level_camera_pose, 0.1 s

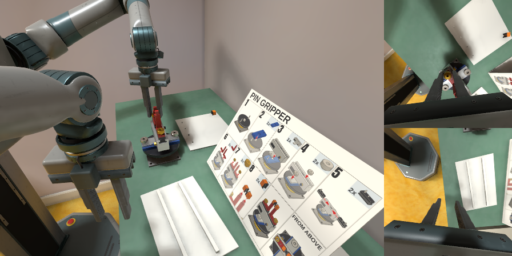R -175 371 258, 0 100 0, 100 0 8, 44. L -150 368 669, 0 100 1, 98 1 -19, 30. Base. Camera 519, -2 55 84, 100 3 0
R456593314500600500600500508044 L462592417500600501598501481030 B500500500

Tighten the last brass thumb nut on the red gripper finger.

L462592417500600500598500481000
